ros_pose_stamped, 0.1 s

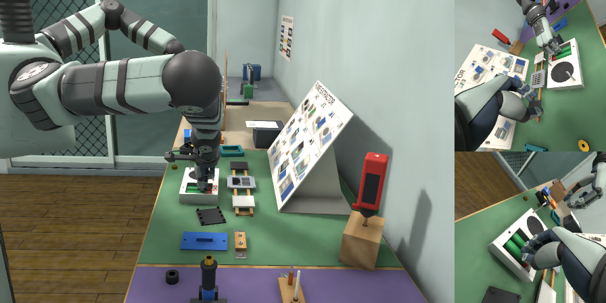R 418 -161 36, 0 0 -100, 52 85 0, 0, tips 13 34 103, 20 43 104, 5 44 104, -8 34 52. L 528 11 125, 0 0 -100, -20 98 0, 20, tips 12 -23 105, 20 -55 106, 5 -56 105, -9 -34 56. Base. Camera -9 -966 495, 49 79 -36, 85 -52 3
right_pose: {position: {x: 0.4184, y: -0.1614, z: 0.0365}, orientation: {x: -0.272, y: -0.962, z: -0.001, w: 0.003}}
right_gripper: {position: 0.0000}
right_thumb: {thumb_x: 0.0131, thumb_y: 0.0344, thumb_z: 0.1028}
right_index: {index_x: 0.0196, index_y: 0.0434, index_z: 0.1040}
right_middle: {middle_x: 0.0046, middle_y: 0.0439, middle_z: 0.1036}
right_ring: {ring_x: -0.0084, ring_y: 0.0340, ring_z: 0.0523}
left_pose: {position: {x: 0.5284, y: 0.0111, z: 0.1251}, orientation: {x: -0.099, y: 0.995, z: 0.001, w: 0.001}}
left_gripper: {position: 0.0201}
left_thumb: {thumb_x: 0.0121, thumb_y: -0.0230, thumb_z: 0.1047}
left_index: {index_x: 0.0199, index_y: -0.0554, index_z: 0.1056}
left_middle: {middle_x: 0.0053, middle_y: -0.0559, middle_z: 0.1051}
left_ring: {ring_x: -0.0087, ring_y: -0.0339, ring_z: 0.0557}
base: {forward: 0.0000, left: 0.0000, turn_left: 0.000}

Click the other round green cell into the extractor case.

right_pose: {position: {x: 0.4224, y: -0.1646, z: 0.0298}, orientation: {x: -0.271, y: -0.962, z: -0.002, w: 0.002}}
right_thumb: {thumb_x: 0.0131, thumb_y: 0.0384, thumb_z: 0.1018}
right_index: {index_x: 0.0190, index_y: 0.0420, index_z: 0.1034}
right_middle: {middle_x: 0.0046, middle_y: 0.0428, middle_z: 0.1035}
right_ring: {ring_x: -0.0084, ring_y: 0.0350, ring_z: 0.0513}
left_pose: {position: {x: 0.5274, y: 0.0108, z: 0.1260}, orientation: {x: -0.099, y: 0.995, z: 0.001, w: 0.001}}
left_thumb: {thumb_x: 0.0122, thumb_y: -0.0231, thumb_z: 0.1039}
left_index: {index_x: 0.0201, index_y: -0.0557, index_z: 0.1048}
left_middle: {middle_x: 0.0052, middle_y: -0.0561, middle_z: 0.1052}
left_ring: {ring_x: -0.0087, ring_y: -0.0339, ring_z: 0.0558}
base: {forward: 0.0000, left: -0.0001, turn_left: 0.000}
